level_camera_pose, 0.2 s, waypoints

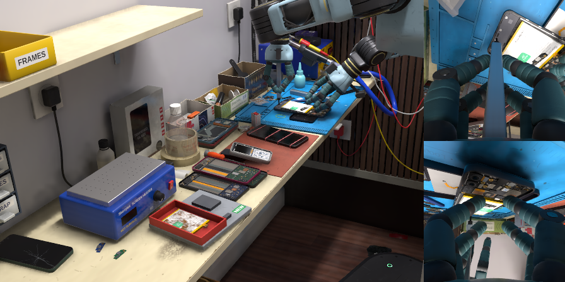R 274 601 1542, -71 70 6, -7 2 -100, 20, tips 18 -18 131, 19 18 131, -19 18 131, -19 -18 131. L 171 565 1584, -5 98 -18, 99 2 -14, 7, tips 19 13 131, 19 -10 131, -19 -4 129, -19 6 130. Base. Camera 645, -2 42 91, 100 5 0
R568650636429570506493502400020t500500500i500500500m500500500r500500500 L543641646495598482599502486007t500500500i500500500m500500500r500500500 B500500500

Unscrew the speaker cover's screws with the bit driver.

R568653636429571505493500400024t504496501i500501500 L546643646507598482587503549000t500484493i498524487m500519489r500479488
